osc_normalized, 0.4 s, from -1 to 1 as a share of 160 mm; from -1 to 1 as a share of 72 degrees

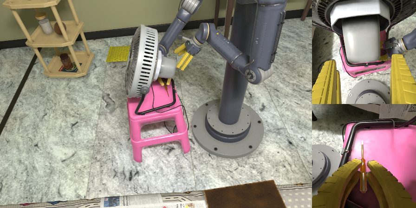R 445 -47 469, -5 77 -64, 100 6 0, 11. L 362 -2 699, 67 1 -74, 1 -100 0, 110. Camera 423 1111 1589, 6 -67 -74, -100 2 -10

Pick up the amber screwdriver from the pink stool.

[-0.005, -0.009, 0.185, 0.000, 0.000, 0.000, 1.00, -0.017, 0.085, 0.045, -0.097, 0.050, 0.052, -0.69]
